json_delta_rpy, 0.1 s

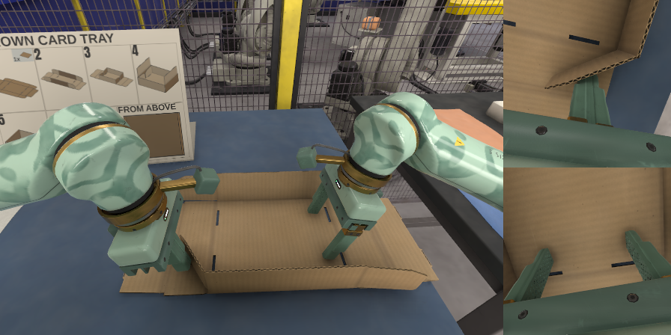R 519 -143 17, -1 26 -97, 100 3 0, 85. L 457 91 37, -1 -21 -98, -100 3 0, 0. Base. Head -3 40. Camera 258 -4 383, 77 -4 -64, -5 -100 0

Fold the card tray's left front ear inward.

{"left": {"position": {"x": 4.9, "y": -8.0, "z": -0.1}}}
